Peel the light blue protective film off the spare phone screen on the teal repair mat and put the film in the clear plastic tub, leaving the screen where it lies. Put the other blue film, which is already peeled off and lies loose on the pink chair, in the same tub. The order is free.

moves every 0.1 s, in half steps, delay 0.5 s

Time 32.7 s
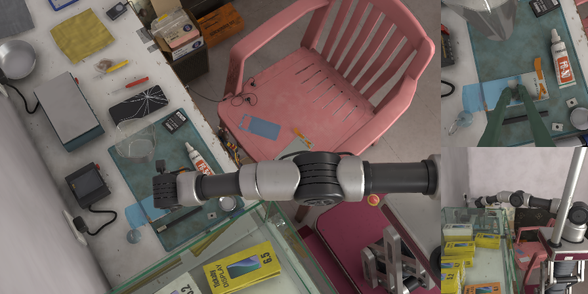C570 R450877352490597520588499547015e539785332

R512526492
R510526492
R510526490502498498500
R510526490502498500500
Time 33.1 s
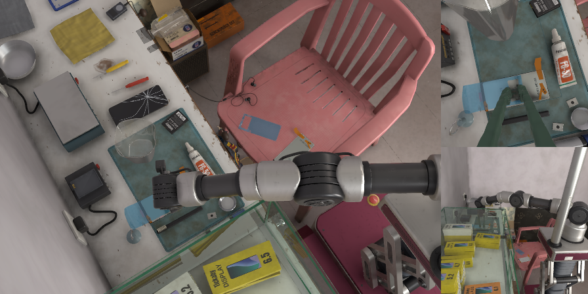C570 R449877351490597520588499547015e539785331

hold
hold
R512524490500500500500
R512524490502500500500
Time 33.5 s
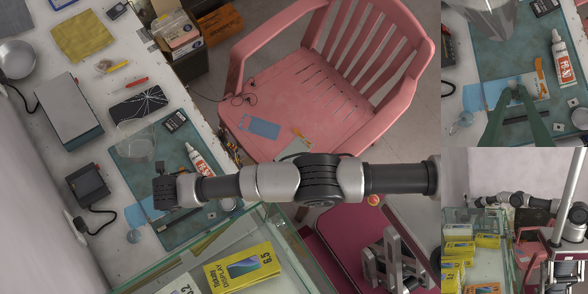C570 R449877351490597521588499547015e539787331

R512524490
R512524490
R512526490500500500500
R512526490
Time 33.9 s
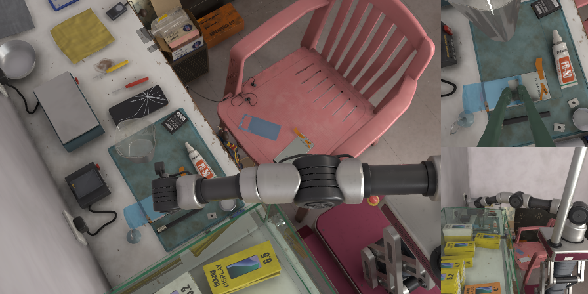C570 R449877351490597522588499548014e539787331

R510524490
R510524490500500500500
hold
hold
